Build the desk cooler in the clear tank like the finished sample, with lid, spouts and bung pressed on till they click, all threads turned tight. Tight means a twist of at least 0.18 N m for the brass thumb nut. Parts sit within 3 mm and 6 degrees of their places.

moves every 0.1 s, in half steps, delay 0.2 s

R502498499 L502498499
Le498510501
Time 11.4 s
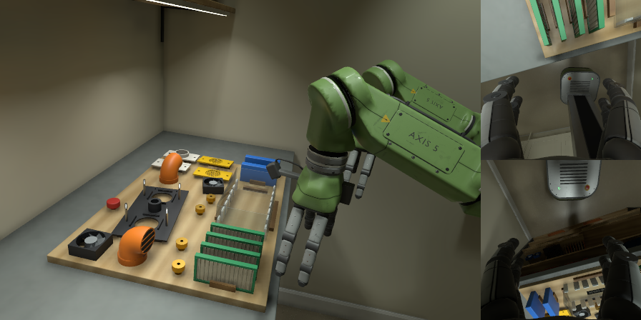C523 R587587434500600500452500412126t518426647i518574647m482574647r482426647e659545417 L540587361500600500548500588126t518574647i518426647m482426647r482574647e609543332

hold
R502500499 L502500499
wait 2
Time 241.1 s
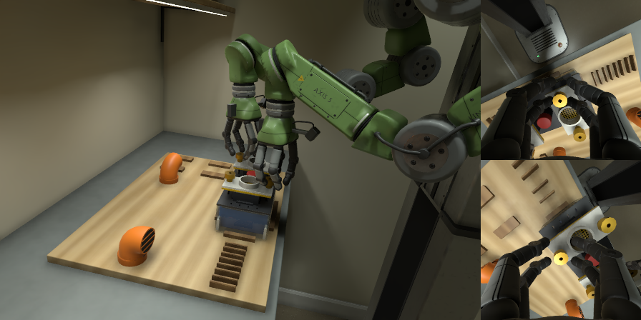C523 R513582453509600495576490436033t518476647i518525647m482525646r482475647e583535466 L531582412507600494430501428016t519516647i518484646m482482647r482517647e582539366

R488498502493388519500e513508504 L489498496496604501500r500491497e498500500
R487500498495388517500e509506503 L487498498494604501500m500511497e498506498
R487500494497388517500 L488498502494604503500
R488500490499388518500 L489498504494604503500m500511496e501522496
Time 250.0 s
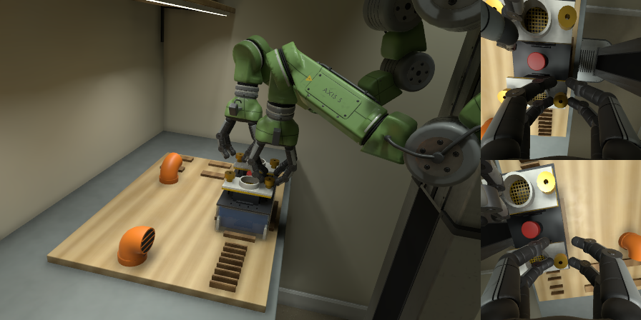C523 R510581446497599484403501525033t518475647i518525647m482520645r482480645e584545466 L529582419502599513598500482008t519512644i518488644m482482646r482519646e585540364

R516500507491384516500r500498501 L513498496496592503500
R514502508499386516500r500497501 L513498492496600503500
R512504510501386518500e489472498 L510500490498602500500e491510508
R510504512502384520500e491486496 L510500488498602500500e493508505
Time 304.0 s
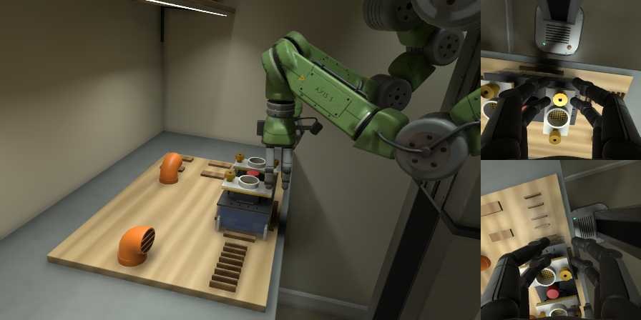C523 R539577461505599510591500459033t518476647i518524647m482525647r482475647e608536470 L532582415509600500500500400033t518524647i518475646m482475646r482524647e582539366

L492498512502380498500
L487498508506380497500
L487500504508382497500
L486502502508384499500
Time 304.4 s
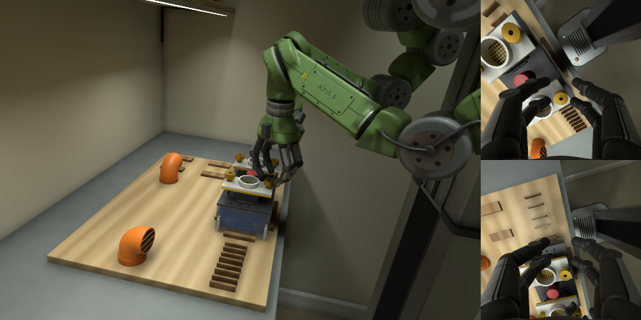C523 R539577461505599510591500459033t518476647i518524647m482525647r482475647e608536470 L531581419507600507576499435033t518524647i518475646m482475646r482524647e583537366

L490504500506408501500
L494502499504454501500
L500500500502488500500
hold
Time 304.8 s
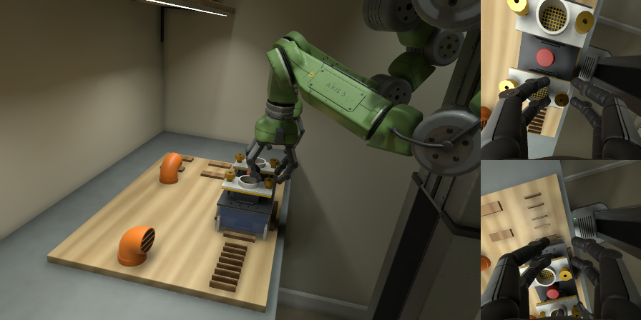C523 R539577461505599510591500458033t518476647i518524647m482525647r482475647e608536470 L528582420499599514600500510033t518524647i518475646m482475646r482524647e587535363

hold
L502500500498500502500t500495500i500505500m500504500r500495500
L502500502
Lt500495500i500505500m500504500r500495500
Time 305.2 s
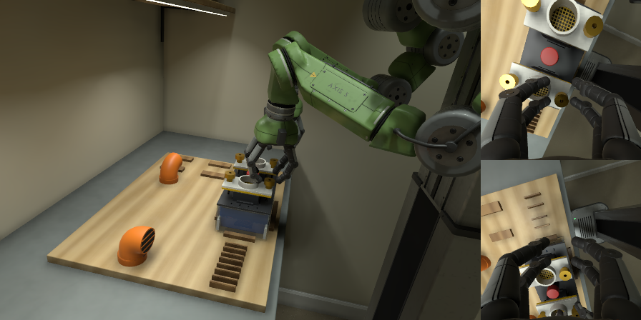C523 R539577461505599510591500458033t518476647i518524647m482525647r482475647e608536470 L527582420498599515599499515033t518524647i518476646m482476646r482524647e587534363

Lt500495500i500505500m500504500r500495500
L502500500500502500500i500504500m500504501r500499500
L502500500500506500500m500504501
L502500500500514500500t500498499i500503499m500503499r500494498
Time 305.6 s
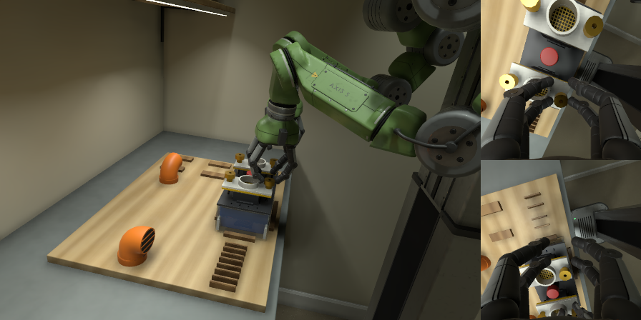C523 R539577461505599510591500458033t518476647i518524647m482525647r482475647e608536470 L528582420497599514599500515019t518517647i518482647m482481646r482519647e587535362

L504500499498524500500t500495498i500509497m500508496r500488496
L506500501496548501500t500501500i500500501m500503499r500496499
L510500500496570501500t500502501i500498501r500496500
L510500498500582500500m500503500
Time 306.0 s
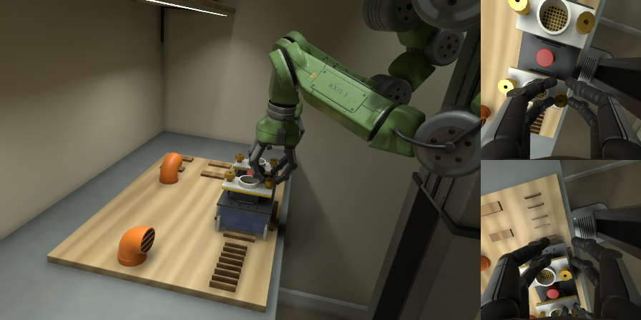C523 R539577461505599510591500458033t518476647i518524647m482525647r482475647e608536470 L529582420500599513600500495010t518513645i518488645m482482646r482518647e586535363

L511502494504584499500m500504500r500495500
L509504492510584500500i500499500r500494499
L508504490514578499500m500505499r500493498
L505504493510550498500
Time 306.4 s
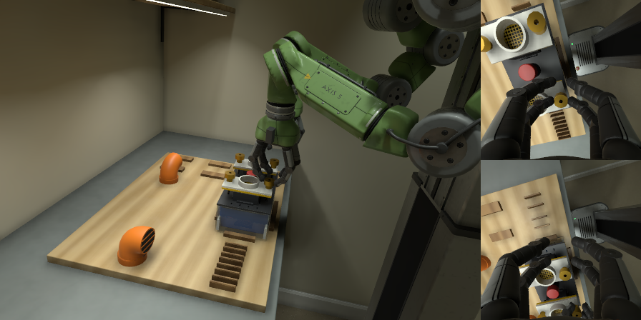C523 R539577461505599510591500458033t518476647i518524647m482525647r482475647e608536470 L531582419508599514580502440016t518516646i518484646m482482647r482520648e585536364

Lr500492497
Lm500506498r500492497
Lm500507498r500492497
Lr500491497
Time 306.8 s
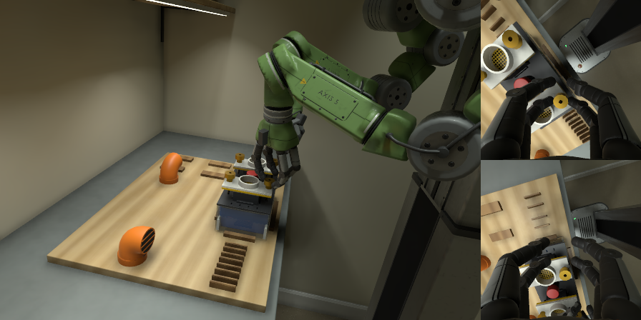C523 R539577461505599510591500458033t518476647i518524647m482525647r482475647e608536470 L532583418512598516565505424016t518516647i518484646m482482647r482518647e586537365

Lm500508498
Lr500490497
hold
Lm500509497
Lr500489497
Lm500510497
Lr500488496
hold
Lm500519493r500481493
Lm500522491r500478491
hold
Lr500478491
hold
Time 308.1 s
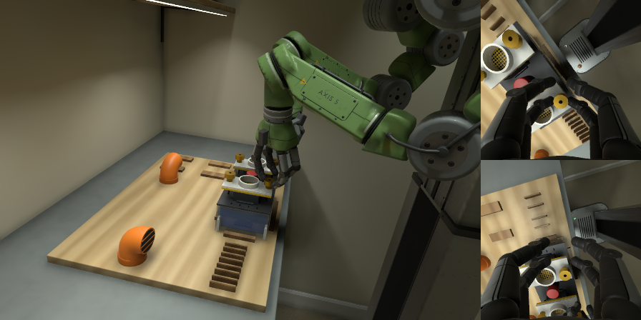C523 R539577461505599510591500458033t518476647i518524647m482525647r482475647e608536470 L532583418512598516565504424016t518516647i518484646m482483647r482518647e585537365

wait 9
L503500495500538502500
L507502493499570504500
L505502495500556502500
L502500498500522500500
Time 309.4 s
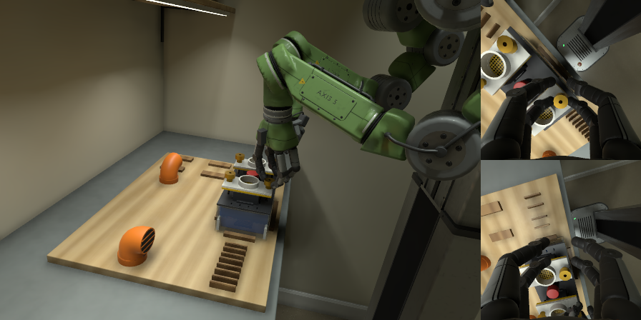C523 R539577461505599510591500458033t518476647i518524647m482525647r482475647e608536470 L532583418514598514550505414016t518516647i518484646m482483647r482517647e585537365

hold
hold
L501500496500538502500
L503500491501572504500
